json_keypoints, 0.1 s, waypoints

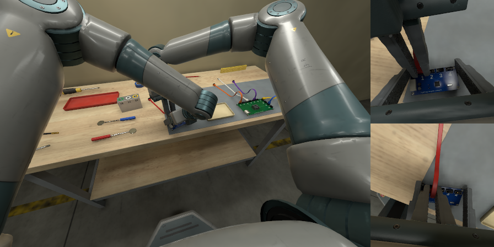R 552 -67 31, -16 -6 -98, 33 -95 0, 13. L 561 -89 20, 64 22 -74, 32 -95 0, 99. Camera 133 -21 434, 67 -18 -72, -26 -97 0
{"right": {"points": [572.1, -60.1, 149.0, 547.0, -51.3, 30.9, 557.7, -82.3, 30.8]}, "left": {"points": [484.3, -115.2, 108.5, 579.7, -145.6, 19.6, 541.8, -32.9, 19.9]}}

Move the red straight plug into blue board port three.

{"right": {"points": [572.1, -61.0, 158.8, 549.4, -57.7, 40.6, 555.7, -76.7, 40.5]}, "left": {"points": [485.1, -113.8, 104.4, 577.5, -138.5, 14.9, 544.4, -39.0, 14.8]}}
